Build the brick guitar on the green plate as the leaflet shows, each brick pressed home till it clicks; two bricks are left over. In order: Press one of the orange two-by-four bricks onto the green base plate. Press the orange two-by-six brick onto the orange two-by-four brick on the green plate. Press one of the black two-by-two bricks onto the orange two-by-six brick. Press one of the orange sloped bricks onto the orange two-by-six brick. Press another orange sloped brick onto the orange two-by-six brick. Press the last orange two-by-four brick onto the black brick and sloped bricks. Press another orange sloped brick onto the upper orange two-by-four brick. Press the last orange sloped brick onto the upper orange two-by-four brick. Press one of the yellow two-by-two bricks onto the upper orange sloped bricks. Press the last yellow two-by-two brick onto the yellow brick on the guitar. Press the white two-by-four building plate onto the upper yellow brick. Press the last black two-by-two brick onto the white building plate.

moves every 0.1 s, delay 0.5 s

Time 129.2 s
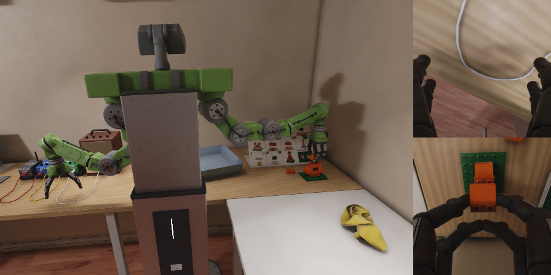C518 R649630547505600500488500599024t519481646i518522646m482505640r482495641e574581525 L314647510500600499582500557126t518574647i518426647m482426647r482574647e387608500

hold
hold
hold
Rt500533483i500451467
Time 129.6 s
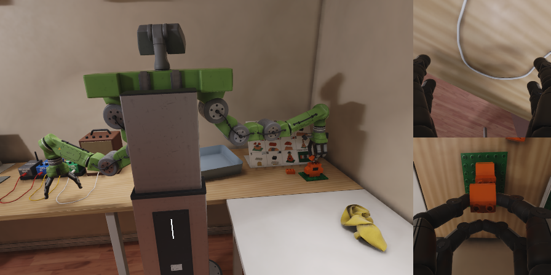C518 R649633547504600501488500599024t519481646i518522646m482505640r482495641e574582525 L314647509500600500582500557126t518574647i518426647m482426647r482574647e387608500

hold
R499500500
R500501500501500500500
R500502500
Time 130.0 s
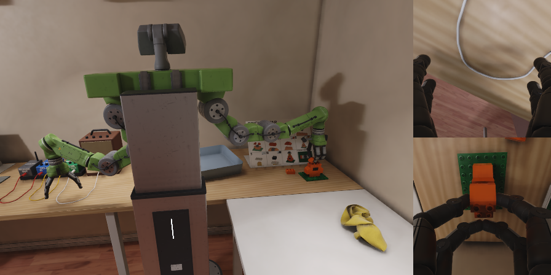C518 R649635548504600501488500599024t519481646i518522646m482505640r482495641e573584525 L314647509500600500582500557126t518574647i518426647m482426647r482574647e387608500

R499502499
R499502499
R499502499
hold
R499501500
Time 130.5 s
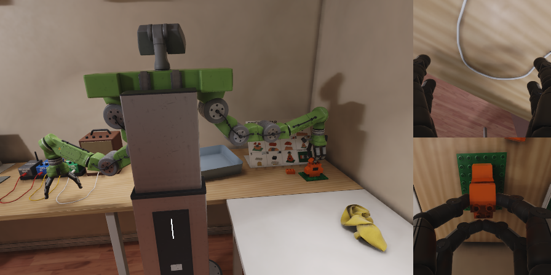C518 R649636548504600501488499599024t519481646i518521646m482505640r482495641e573584525 L314647509500600500582500557126t518574647i518426647m482426647r482574647e387608500

R499501500
R499502499
R499504499
R499506499
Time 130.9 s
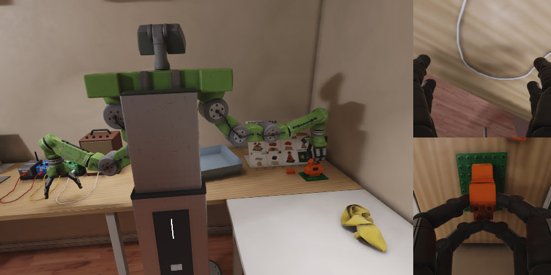C518 R649637548504600501488499599024t519481646i518521646m482505640r482495641e573585525 L314647509500600500582500557126t518574647i518426647m482426647r482574647e387608500

R499508499
R499509499
hold
R499507499
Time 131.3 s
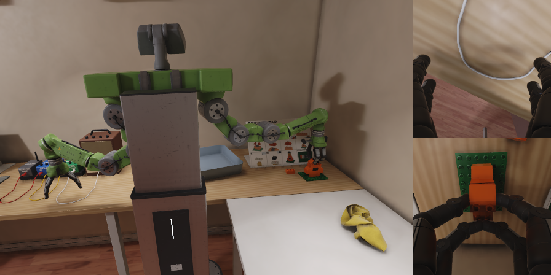C518 R649637548505600501488499599024t519481646i518521646m482505640r482495641e573585525 L314647509500600500582500557126t518574647i518426647m482426647r482574647e387608500

hold
hold
R499503499
R499500499
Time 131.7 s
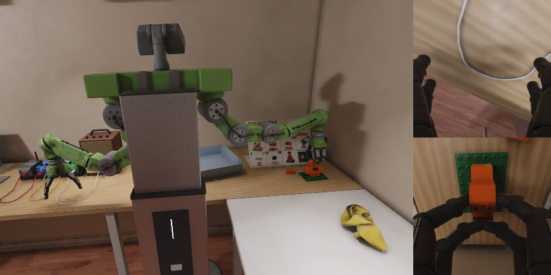C518 R649638548505600502488499599024t519481646i518521646m482505640r482495641e573586525 L314647509500600500582500557126t518574647i518426647m482426647r482574647e387608500

R500498499
R500497499
R499497499
hold
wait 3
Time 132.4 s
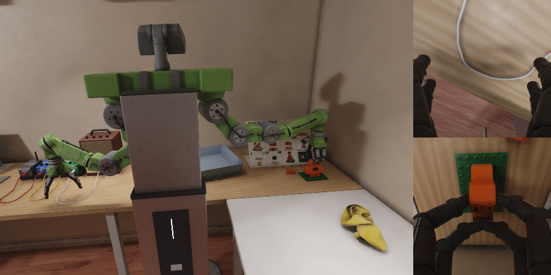C518 R649638548504600501488499599024t519481646i518521646m482505640r482495641e573585525 L314647509500600500582500557126t518574647i518426647m482426647r482574647e387608500

hold
Rt500518493i500472488m500484491r500516491
R499500499t499500500i500499500m500499500r500501500
Rt500499500i500501500m500501500r500499500
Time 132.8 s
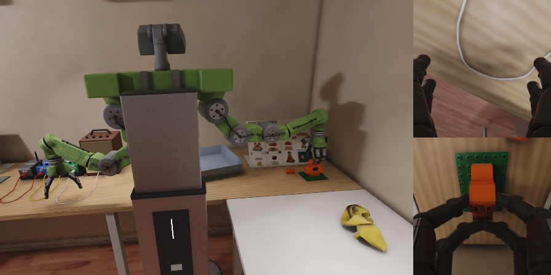C518 R649638548504600501488499599024t519481646i518521646m482505640r482495641e573585525 L314647509500600500582500557126t518574647i518426647m482426647r482574647e387608500

Rt500499500i500501500m500501500r500499500
Rt500499500i500501500m500501500r500499500
Rt500498500i500501500m500502500r500498500
Rt500491500i500508500m500515503r500485503
Rt500489500i500511500m500519504r500481504
Rt500493500i500508500m500518504r500481504
Rt500499500i500502500m500512502r500488502
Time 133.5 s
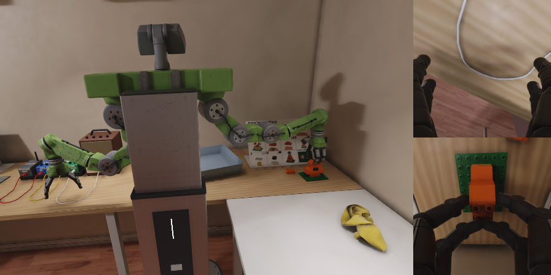C518 R649638548505600501488499599030t518478647i518524646m482507642r482493642e573585525 L314647509500600500582500557126t518574647i518426647m482426647r482574647e387608500

R499497500t500501500m500507501r500493501
R498486500i500498500
R492475501
R473475507500499499500
R452483512500499498500
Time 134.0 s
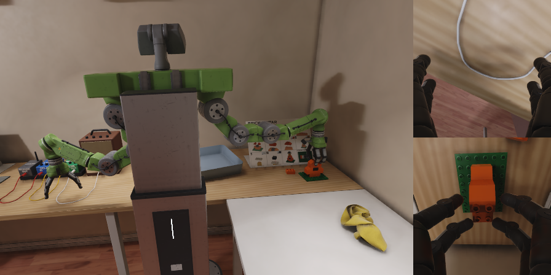C518 R649638548504600501488499599049t518468647i518533647m482524645r482477645e573586525 L314647509500600500582500557126t518574647i518426647m482426647r482574647e387608500

R440491515500500498500
R436497517500500498500
R435500518500499499500
R435500517500499499500
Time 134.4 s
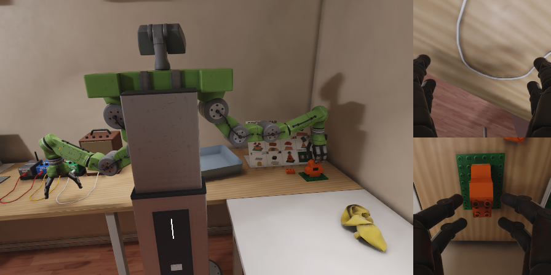C518 R648633548505600502488499599046t518469647i518531647m482530646r482470646e573584525 L315647509500600500582500557126t518574647i518426647m482426647r482574647e387608500

R436500517
R437500517500500500500
R436500517500500499500
R436501518500499499500
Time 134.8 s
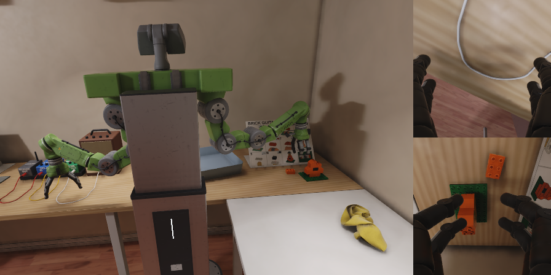C518 R629628554509600502487499599046t518469647i518531647m482530646r482470646e554593525 L314647509500600500582500557126t518574647i518426647m482426647r482574647e387608500

R437501520500498499500
R439501522500497498500
R440502525500495498500
R441503528500493498500
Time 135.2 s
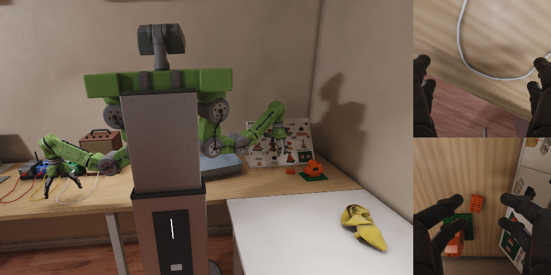C518 R599628563513599503486499599046t518469647i518531647m482530646r482470646e533599523 L314647509500600500582500557126t518574647i518426647m482426647r482574647e387608500

R442504531501491498500e484495495 Le500501500
R444505533501490497500e487495500
R444504534502489497500e490500507
R443503533502487497500e491504512
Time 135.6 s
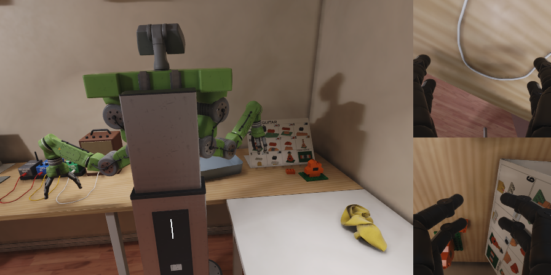C518 R572627573517598504483499599046t518469647i518531647m482530646r482470646e518603519 L314647509500600500582500557126t518574647i518426647m482426647r482574647e387608500

R442501531502485497500e490502512
R441499528502485498500e489501512
R440497523502484498500e487500512
R438495519502483498500e486499512
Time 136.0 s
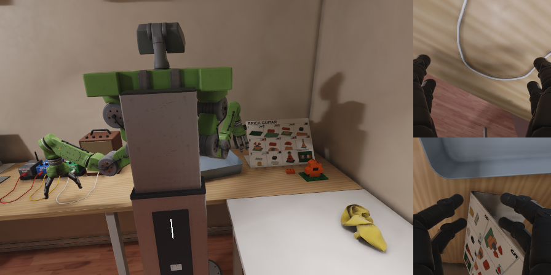C518 R548629586522597506472500596046t518469647i518531647m482530646r482470646e511602518 L314647509500600500582500557126t518574647i518426647m482426647r482574647e387608500

R437493516503482499500e484498511
R437492514503482499500
R437492513502481499500
R438491513502481500500
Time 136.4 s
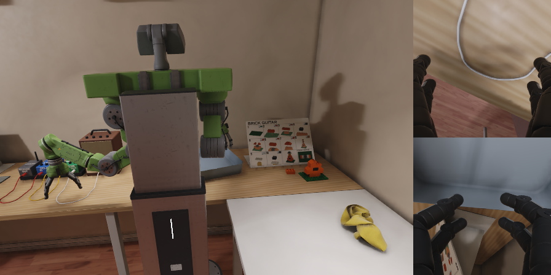C518 R524629600525596513453501588046t518469647i518531647m482530646r482470646e507603523 L314647509500600500582500557126t518574647i518426647m482426647r482574647e386609500

R438491512502481500500
R437491512502481500500
R436492512503481500500
R437494512503482500500
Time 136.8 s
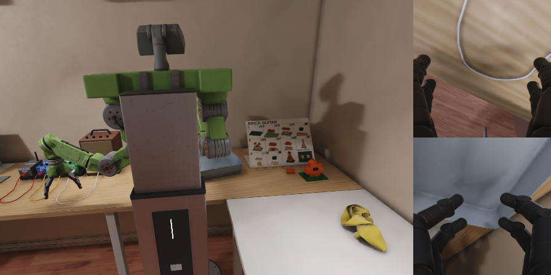C518 R498627609525594522433501574046t518469647i518531647m482530646r482470646e500602529 L314647509500600500582500557126t518574647i518426647m482426647r482574647e386609500

R438500512504483500500e473495511
R440508511505483500500e474499509 Le500499500
R444519510505485500500
R448529509506487500500
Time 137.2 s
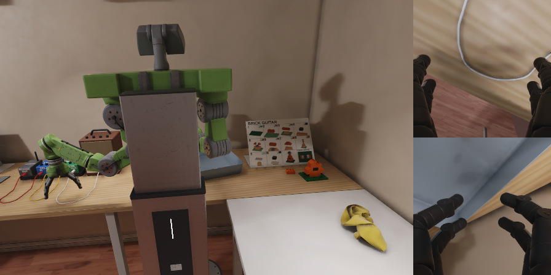C518 R471623615519594529415501553046t518469647i518531647m482530646r482470646e490599536 L314647509500600500582500557126t518574647i518426647m482426647r482574647e386609500

R454536507507490500500
R461540505507492500500
R472534503506494501500
R482524502504496501500
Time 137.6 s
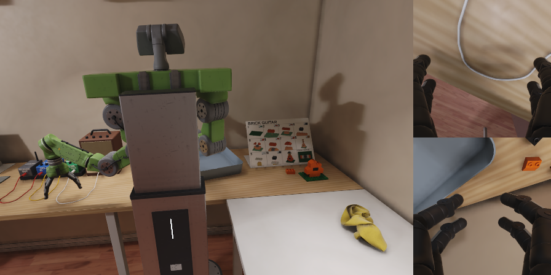C518 R447622621514592536406501534046t518469647i518531647m482530646r482470646e479597542 L314647509500600500582500557126t518574647i518426647m482426647r482574647e387609500

R491513500503497501500
hold
R501501499
R501499500500500501500
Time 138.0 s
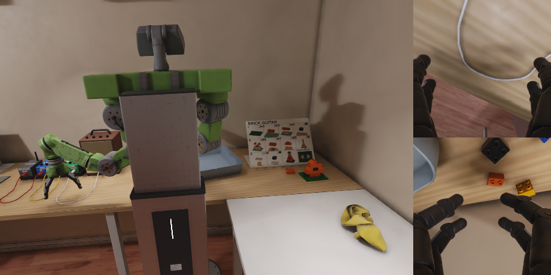C518 R424638626509588546401502517046t518469647i518531647m482530646r482470646e470602543 L314647509500600500582500557126t518574647i518426647m482426647r482574647e387609500

R501500501499501501500
R503502509494504501500
R505506518488508502500
R507509527483512504500
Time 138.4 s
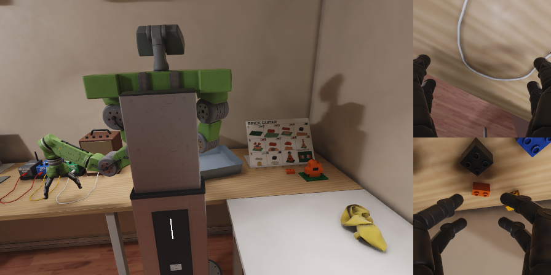C518 R419644627507586550401501513046t518469647i518531647m482530646r482470646e469605542 L314647509500600500582500557126t518574647i518426647m482426647r482574647e387609500

R508512530481513505500e488453550
R507514521486510504500
R505517509493505503500
R503518500
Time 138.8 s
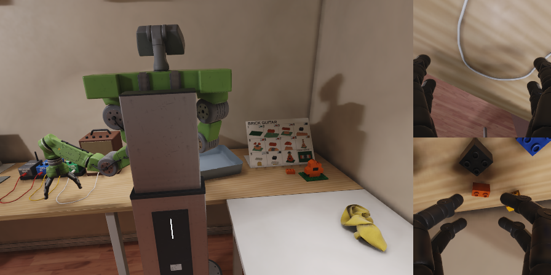C518 R419645628507588547401500515046t518469647i518531647m482530646r482470646e468603544 L314647509500600500582500557126t518574647i518426647m482426647r482574647e387609500

R501514498t500502500i500498500m500499500r500501500
R501509499t500508500i500492500m500493500r500507500
R501505500t500512500i500488500m500489500r500511500
Rt500512500i500488500m500489500r500511500
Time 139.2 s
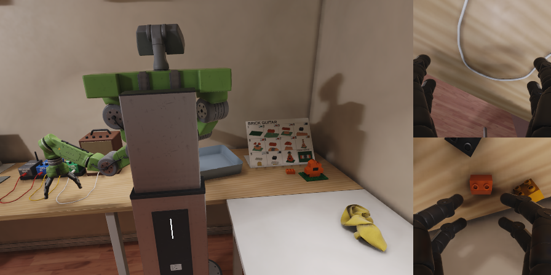C518 R422650639508597523405500532046t518469647i518531647m482530646r482470646e464587562 L314647510500600500582500557126t518574647i518426647m482426647r482574647e387608500

R501500499t500505500i500489500m500489500r500511500
Rt500505498i500492497m500495498r500505498
Rt500519492i500473488m500478490r500522490
Rt500532483i500458475m500465478r500535478
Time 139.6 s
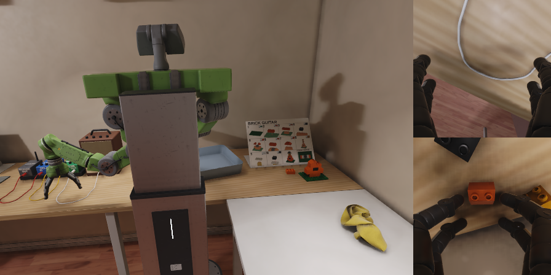C518 R423657639507597521405500533042t518471647i518529647m482529646r482471646e464587564 L314647509500600500582500557126t518574647i518426647m482426647r482574647e387608500

Rt500535480i500454470m500464475r500536475
Rt500537479i500452468m500471480r500529480
Rt500536480m500472481
Rt500535481
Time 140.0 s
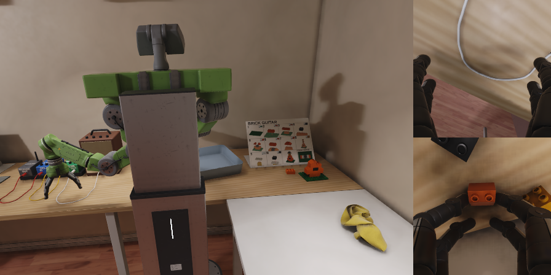C518 R422658639507597521405500533028t518478647i518522648m482517646r482484646e464588564 L314647509500600500582500557126t518574647i518426647m482426647r482574647e387608500

Rr500528481
hold
R502498498
hold
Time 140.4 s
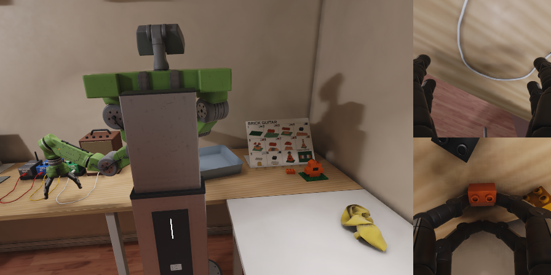C518 R422658639507597521405500533024t518481646i518521646m482505640r482495640e464588564 L314647509500600500582500557126t518574647i518426647m482426647r482574647e387608500

hold
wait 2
R502495499e499494501 L501495499e499495500
R502487499e499486501 L501487499e499487500
R501479499e499479501 L501479499e499480500
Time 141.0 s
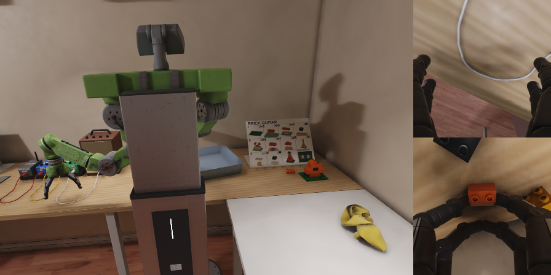C518 R423658639507597521405500533024t518481646i518521646m482505640r482496640e464588563 L314647509500600500582500557126t518574647i518426647m482426647r482574647e387608500

R501474498e499477501 L501474499e499476500
R501471499e499475501 L501471499e499474500
R501473499e499475501 L501473499e499475500
R501477499e499476501 L501478500e499478500
R502483499e499477501 L501484500e500482500
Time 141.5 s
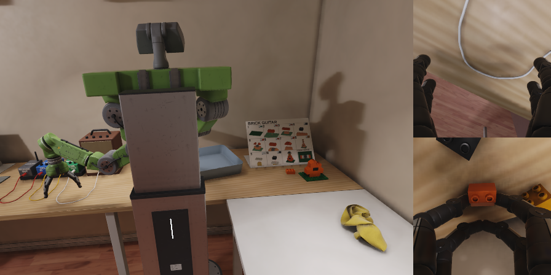C518 R423656639507597521405500533024t518481646i518521646m482505640r482496640e464586563 L314646509500600500582500557126t518574647i518426647m482426647r482574647e387606500

L501491499
R501497499
hold
hold
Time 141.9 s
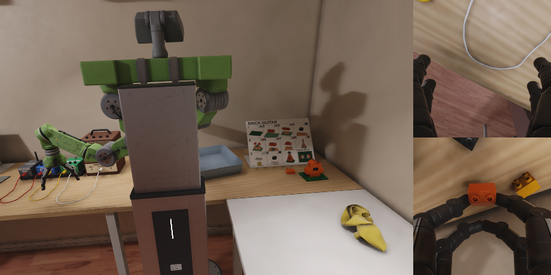C518 R423644639507597521405500533024t518481646i518521646m482505640r482496640e464576563 L314633509500600500582500557126t518574647i518426647m482426647r482574647e387595500

hold
R515495494500501500500
R530490489499503500500
R546487483498506501500
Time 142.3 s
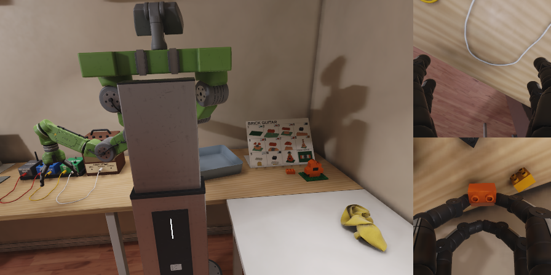C518 R423640639507597521405500533024t518481646i518521646m482505640r482496640e464570563 L314629509500600500582500557126t518574647i518426647m482426647r482574647e387590500

R556485480498508501500
R563488476497510501500
R564490475495513501500
R564494473494515501500
